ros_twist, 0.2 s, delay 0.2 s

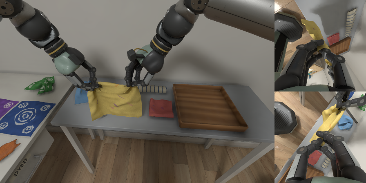R 517 54 262, 1 50 -87, 71 61 36, 0, tips 0 -2 144, 23 -1 144, 0 14 149, -23 -5 143. L 515 209 247, 12 -42 -90, 85 -42 31, 0, tips 0 5 145, 23 1 144, 0 -11 150, -23 2 144. Base. Camera 139 9 550, 75 7 -65, 9 -100 0

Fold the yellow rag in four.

right_twist: {linear: {x: -0.061, y: -0.011, z: -0.046}, angular: {x: 0.00, y: 0.00, z: 0.00}}
right_gripper: {position: 0.000}
right_thumb: {thumb_x: 0.000, thumb_y: 0.000, thumb_z: 0.000}
right_index: {index_x: 0.000, index_y: 0.000, index_z: 0.000}
right_middle: {middle_x: 0.000, middle_y: 0.000, middle_z: 0.000}
right_ring: {ring_x: 0.000, ring_y: 0.000, ring_z: 0.000}
left_twist: {linear: {x: -0.063, y: -0.015, z: -0.055}, angular: {x: 0.15, y: -0.07, z: -0.57}}
left_gripper: {position: 0.000}
left_thumb: {thumb_x: 0.000, thumb_y: 0.000, thumb_z: 0.000}
left_index: {index_x: 0.000, index_y: 0.000, index_z: 0.000}
left_middle: {middle_x: 0.000, middle_y: 0.000, middle_z: 0.000}
left_ring: {ring_x: 0.000, ring_y: 0.000, ring_z: 0.000}
cmd_vel: {linear: {x: 0.000, y: 0.000}, angular: {z: 0.00}}
